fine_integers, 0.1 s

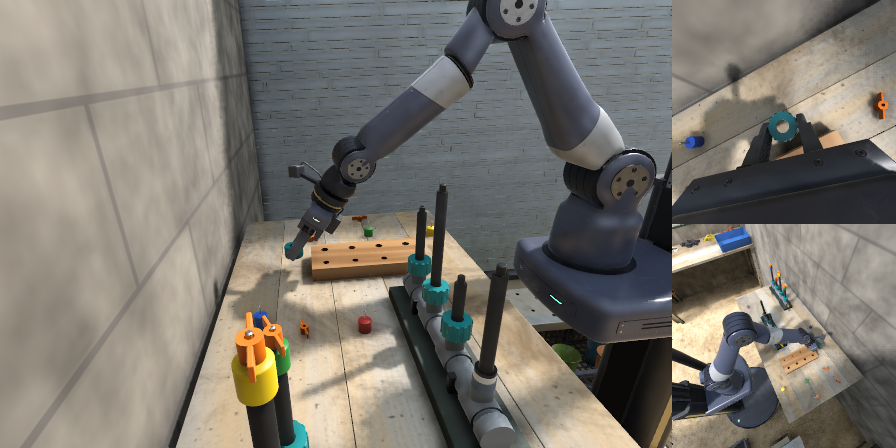R 659 -61 55, 55 -13 -83, -22 -98 0, 37. Base. Camera 628 636 401, -7 -92 -39, -99 10 -4
65913,-6102,5452,29234,-3228,8941,3655,0,0,0

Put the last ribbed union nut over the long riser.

65895,-6059,7575,29233,-3219,8949,2804,1,-2,0
